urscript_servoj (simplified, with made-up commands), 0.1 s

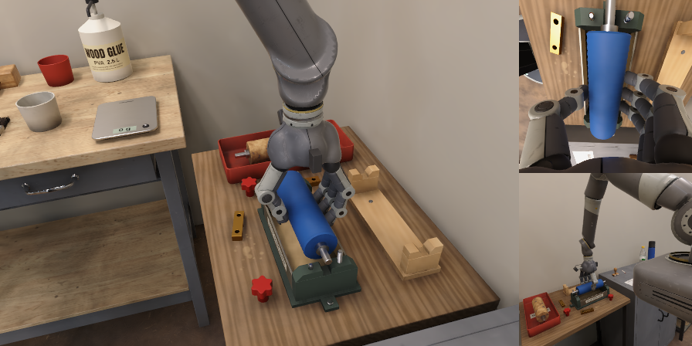R joints -12 48 -12 104 10 34 -17, 594 25 95, 0 0 -100, 100 -7 0, 51, tips 0 -38 175, 30 36 178, 0 36 178, -30 36 178. Torso joints 942. Base. Camera 389 -478 564, 21 79 -58, 95 -30 -7
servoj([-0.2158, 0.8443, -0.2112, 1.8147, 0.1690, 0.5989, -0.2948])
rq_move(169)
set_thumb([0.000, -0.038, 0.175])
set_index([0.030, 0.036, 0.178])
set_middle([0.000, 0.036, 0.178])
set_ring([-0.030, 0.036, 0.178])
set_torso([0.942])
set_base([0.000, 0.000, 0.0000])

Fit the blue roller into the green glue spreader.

servoj([-0.2137, 0.8518, -0.2084, 1.8117, 0.1719, 0.5930, -0.2939])
rq_move(193)
set_thumb([0.000, -0.011, 0.166])
set_index([0.030, 0.021, 0.175])
set_middle([0.000, 0.020, 0.174])
set_ring([-0.030, 0.020, 0.174])
